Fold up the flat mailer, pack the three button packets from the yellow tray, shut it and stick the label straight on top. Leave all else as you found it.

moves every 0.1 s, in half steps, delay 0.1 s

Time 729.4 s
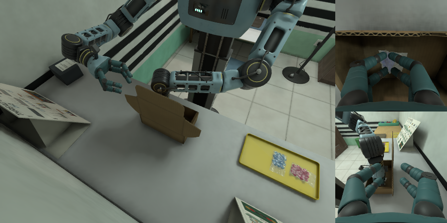C555 R461601357582534454451501413040t518472631i519528631m481528631r481472632e445596452 L495654357500600500587500451002t518502627i519484629m481489627r481507626e572591357

hold
hold
Lt500527504i500489503m500483505r500523506
L503496501t500536503i500485503m500478505r500529506
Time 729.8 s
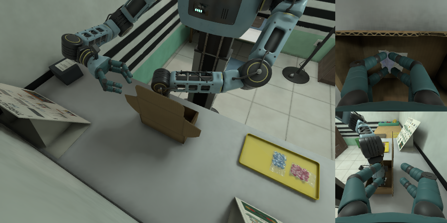C555 R461600357582534454451501413040t518472631i519528631m481528631r481472632e445596452 L495654357500600500587500451002t518502627i519484629m481489627r481507626e572591356

Lt500533502i500484503m500478505r500528505
L504492500t500509500i500493500m500492501r500510501
L504482500t500496500i500499500m500500499r500499500
L503468501m500503500
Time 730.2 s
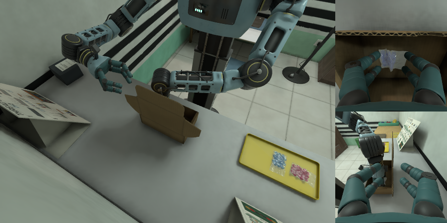C555 R461601357582534454451501413040t518472631i519528631m481528631r481472632e445596452 L495653357500600500587500451046t518532631i519470631m481470631r481532631e572591356

L503440501t500496500m500502500r500496500
L506414499i500501500
L522386490
L545372478
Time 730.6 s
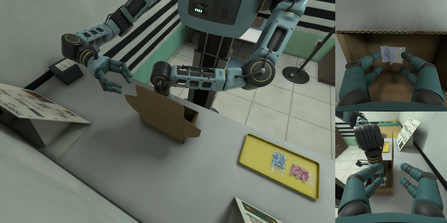C555 R461601357582534454451501413040t518472631i519528631m481528631r481472632e445596452 L496642356500600500587500451041t518528631i519471631m481472631r481528631e573588353

L584396459
L624432439
L651466427
L665486419
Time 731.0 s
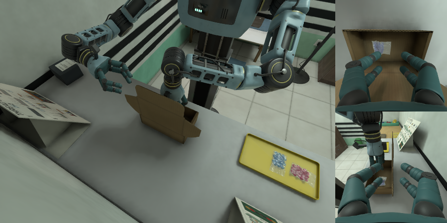C555 R461601357582534454451501413040t518472631i519528631m481528631r481472632e445596452 L511629349499600500587501451041t518528631i519471631m481472631r481528631e587585346

L667492418
R504498503 L669496417
L668500420
L669506422
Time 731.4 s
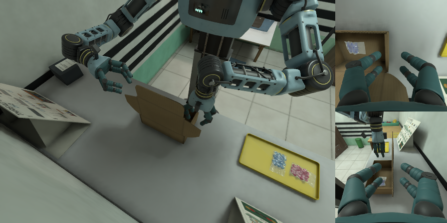C555 R462600357582534454451501413040t518472631i519528631m481528631r481472632e445596452 L532628337499600500587501451041t518528631i519472631m481472631r481528631e606584344

L667512425
L665518431
L661524435
L655528441
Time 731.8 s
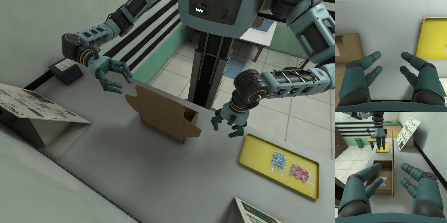C555 R462600357582534454451501413040t518472631i519528631m481528631r481472632e445596452 L561631325499600500587501451041t518528631i519472631m481472631r481528631e633577350

L652532445
L649536448
L648538449
L648538449499498498500
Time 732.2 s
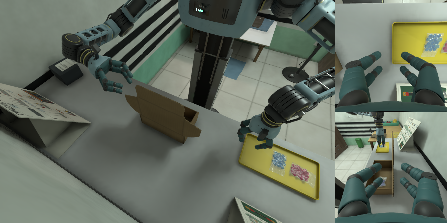C555 R462600357582534454451501413040t518472631i519528631m481528631r481472632e445596452 L581635317499600500587501451041t518528631i519472631m481472631r481528631e645571355

L644538451
L641536453
L622532461
L599524469497498499500
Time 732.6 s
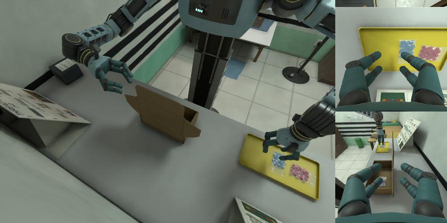C555 R462600356582534454451501413040t518472631i519528631m481528631r481472632e445596452 L603641309500600501587501451041t518528631i519472631m481472631r481528631e653564361

L563514482
L534506491
hold
hold
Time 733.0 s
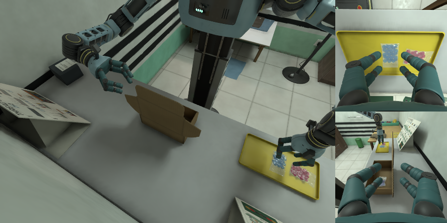C555 R462600356582534454451501413040t518472631i519528631m481528631r481472632e445596452 L613644306499600500588500452041t518528631i519472631m481472631r481528631e655562364

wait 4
R497500504 L497498504
L496498505
hold
hold
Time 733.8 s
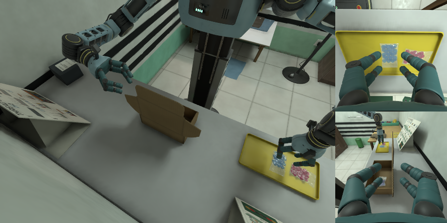C555 R462600357582534454451501413040t518472631i519528631m481528631r481472632e445596452 L613644306500600500588500452041t518528631i519472631m481472631r481528631e655561364

hold
hold
L498514501
L496528500
L494544501
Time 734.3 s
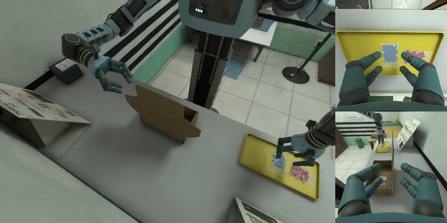C555 R462600357582534454451501413040t518472631i519528631m481528631r481472632e445596452 L612645306500600500588500452041t518528631i519472631m481472631r481528631e655562363

L491550500
L491552500
L491548500
L495534503500500500500
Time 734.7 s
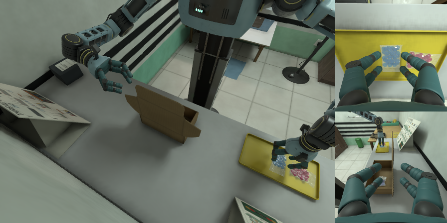C555 R462600357582534454451501413040t518472631i519528631m481528631r481472632e445596452 L611652305500600500588500452041t518528631i519472631m481472631r481528631e653566362

hold
hold
L499502503
hold
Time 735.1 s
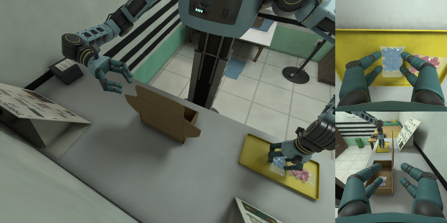C555 R462600357582534454451501413040t518472631i519528631m481528631r481472632e445596452 L611656305500600500588500452041t518528631i519472631m481472631r481528631e652568362

hold
Lt500490500i500507500m500506500r500494500
Li500510498m500509498r500491498
Lt500488499i500510498m500510498r500490498
R499498503 Lt500487497i500510497m500510497r500490497
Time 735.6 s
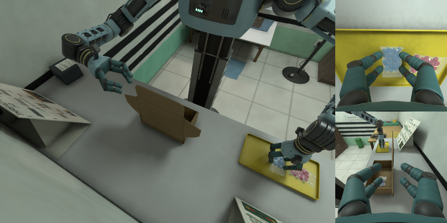C555 R462600357582534454451501413040t518472631i519528631m481528631r481472632e445596452 L611656305500600500588500452031t518523631i519476631m481475631r481525631e652568362

Lt500487497i500510497m500510497r500490497
Lt500488497i500510497m500510497r500490497
Lt500489497i500509497m500509497r500491497
Lt500489496i500509496m500509496r500491496
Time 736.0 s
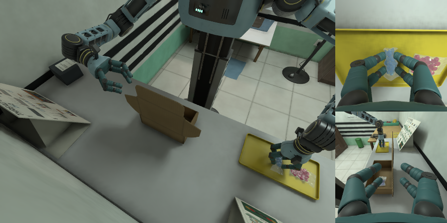C555 R462600357582534454451501413040t518472631i519528631m481528631r481472632e445596452 L610656305500600500588500452008t518509629i519485629m481485628r481515628e652568362

Lt500489496i500509496m500509496r500491496
Lt500490496m500509496r500491496
Li500509496m500509496r500491496
hold
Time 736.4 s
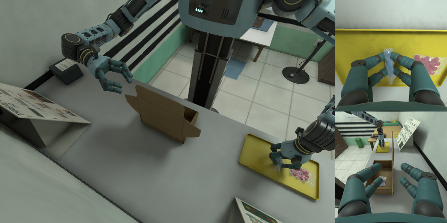C555 R462600357582534454451501413040t518472631i519528631m481528631r481472632e445596452 L611656305500600500588500452002t518504628i519486628m481490626r481509626e652568362

Li500509496
Lr500491496
L499496503
L499480503
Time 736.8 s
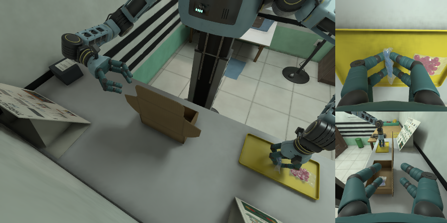C555 R462600357582534454451501413040t518472631i519528631m481528631r481472632e445596452 L611656305500600500588500452002t518503628i519485628m481490626r481508626e652568362

L499460503
L501434502
L501416502
L501412502
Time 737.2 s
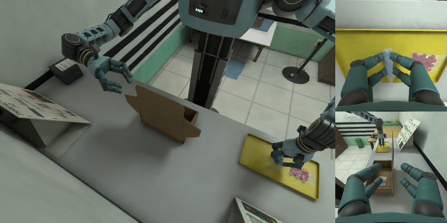C555 R462600357582534454451501413040t518472631i519528631m481528631r481472632e445596452 L610650305500600500588500452002t518503628i519485628m481490626r481508626e654565363

L499420503
L501446502
hold
hold
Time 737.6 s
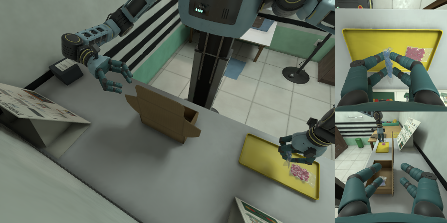C555 R462600357582534454451501413040t518472631i519528631m481528631r481472632e445596452 L610639305500600500588500452002t518503628i519485628m481490626r481508626e655561364

hold
hold
hold
hold
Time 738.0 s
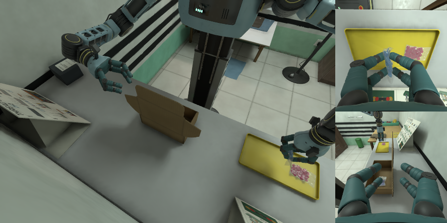C555 R462600357582534454451501413040t518472631i519528631m481528631r481472632e445596452 L611638305500600500588500452002t518503628i519484628m481490627r481508626e655560364

Li500509497
L494496506
L474492512
L446484522
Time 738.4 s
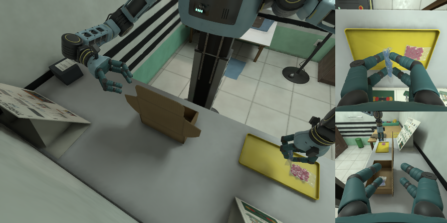C555 R462600357582534454451501413040t518472631i519528631m481528631r481472632e445596452 L610638305500600500588500452002t518502627i519484629m481490627r481508626e655560364

L410476535500502500500
L380468547e470528471
L355462556
L341458564
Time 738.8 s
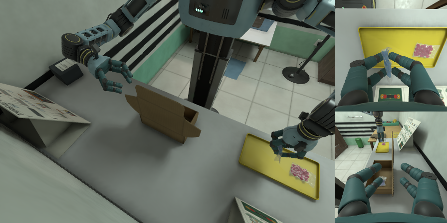C555 R462600357582534454451501413040t518472631i519528631m481528631r481472632e445596452 L597635310500600500587500452002t518502627i519484629m481490627r481508626e652564360

L335458565
L333458566
L332462568500502500500
L333466570
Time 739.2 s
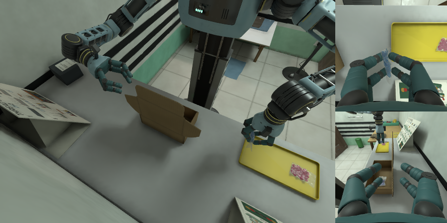C555 R462600357582534454451501413040t518472631i519528631m481528631r481472632e445596452 L572629320500600500587500451002t518502627i519484629m481490627r481508626e639573351

L333472575
L334478579
L335486581
L335492583
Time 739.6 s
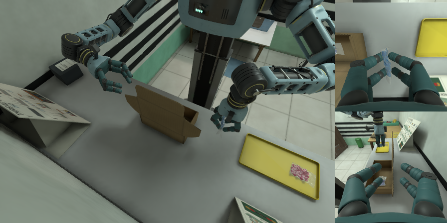C555 R461600357582534454451501413040t518472631i519528631m481528631r481472632e445596452 L546625331501600500587499451002t518501627i519483629m481490627r481508626e617581345

L336494584
L337500586i500509497
L341514584
L358538577
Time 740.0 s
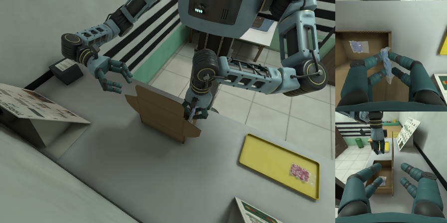C555 R461600357582534454451501413040t518472631i519528631m481528631r481472632e445596452 L524624342501600500587499451002t518501627i519483629m481490627r481508626e598584344

L393578558
L432612539
L468632520m500509496e477536533
L489630508
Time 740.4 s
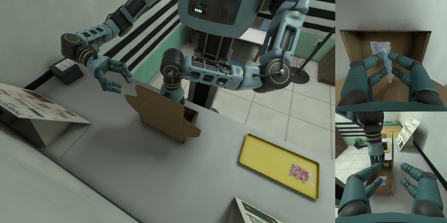C555 R461600357582534454451501413040t518472631i519528631m481528631r481472632e445596452 L504633352502600500587499451002t518501627i519483629m481489627r481507626e580587349

L499610503r500492496
L503584501m500509496r500492496
L506550499
L506526499499500503500
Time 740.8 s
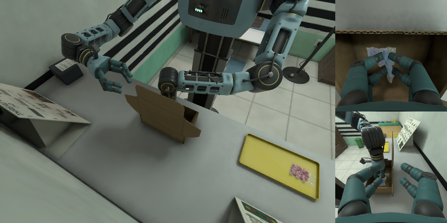C555 R461600357582534454451501413040t518472631i519528631m481528631r481472632e445596452 L502652353501600500587499451002t518501627i519483629m481489627r481507625e578592354

hold
Lm500509496
hold
hold
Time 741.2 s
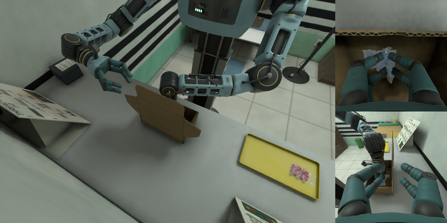C555 R461600357582534454451501413040t518472631i519528631m481528631r481472632e445596452 L502654353500600500587500451002t518501627i519483629m481489628r481506625e579593354

hold
hold
R504498500 L504498500
R506498499
hold
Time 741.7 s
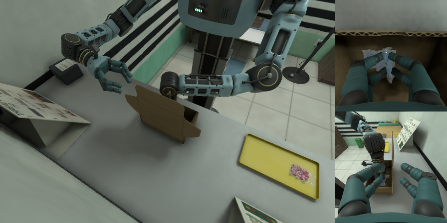C555 R461600357582534454451501413040t518472631i519528631m481528631r481472632e445596452 L502654352500600500587500451002t518501627i519483629m481488628r481506625e579593354

L504500500
hold
Lm500509496
hold
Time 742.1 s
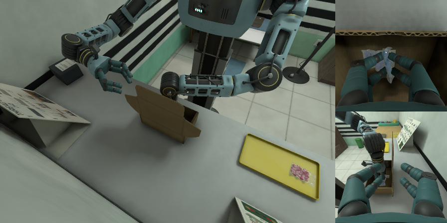C555 R462600356582534454451501413040t518472631i519528631m481528631r481472632e445596452 L503654352500600500587500451002t518501627i519483630m481488628r481506625e579593354

hold
L503496501t500522505i500493502m500487504r500520508
Lt500536504i500487502m500479504r500529508
L503494501t500538502i500485502m500477503r500532506
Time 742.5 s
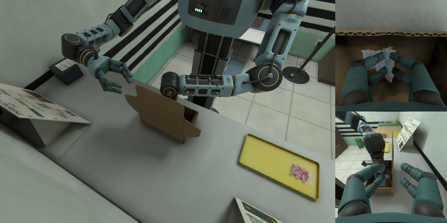C555 R462600356582534454451501413040t518472631i519528631m481528631r481472632e445596452 L503654352500600500587500451014t518511629i519481630m481484630r481513628e580593354

L503492501t500514500i500492501m500490501r500512501
L503484501t500498500i500498500m500499500r500500499
L503470501t500492501i500501500r500494499
L503442501
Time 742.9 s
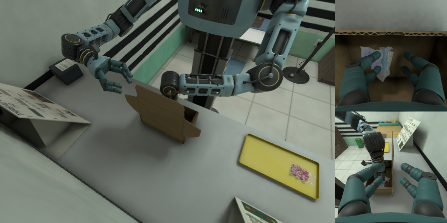C555 R462600356582534454451501413040t518472631i519528631m481528631r481472632e445596452 L503652352500600500587500451044t518531631i519471632m481470632r481530631e580592353

L504414500t500497500
L521384493
L544372481
L584394459
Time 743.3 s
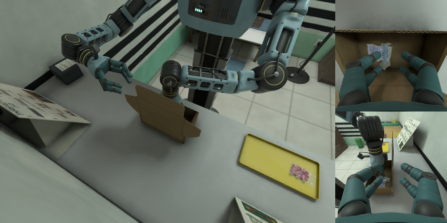C555 R461600357582534454451501413040t518472631i519528631m481528631r481472632e445596452 L505637351499600500587500451041t518528631i519471632m481471632r481528631e582588350

L622432440
L650466428
L663484423
L668492420e655472493
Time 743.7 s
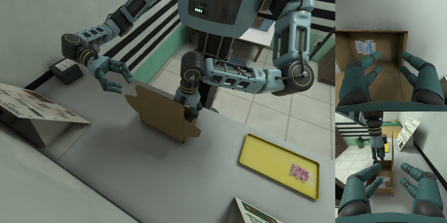C555 R462600356582534454451501413040t518472631i519528631m481528631r481472632e445596452 L521629343499600500587501451041t518528631i519471632m481471632r481528631e594586346

L668498420e655464505
L666502421501502497500
L666508424
L660512426
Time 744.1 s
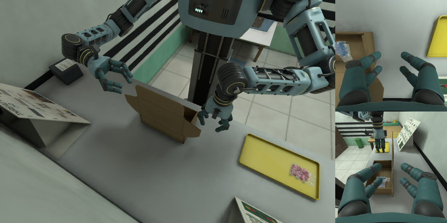C555 R462600356582534454451501413040t518472631i519528631m481528631r481472632e445596452 L546628331499600500587501450041t518528631i519471632m481471632r481528631e619581345

L658518430499504498500
L653522433
L648526438499504498500
L646528439499504498500
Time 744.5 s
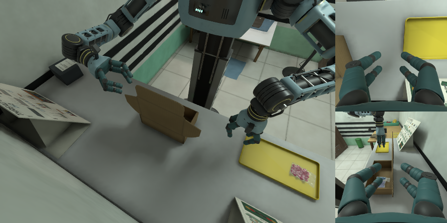C555 R462600356582534454451501413040t518472631i519528631m481528631r481472632e445596452 L572632318499600500586501449041t518528631i519471632m481471632r481528631e641573353

L645528440499504498500
L644528438499506498500
L644528438
L645530440499506498500
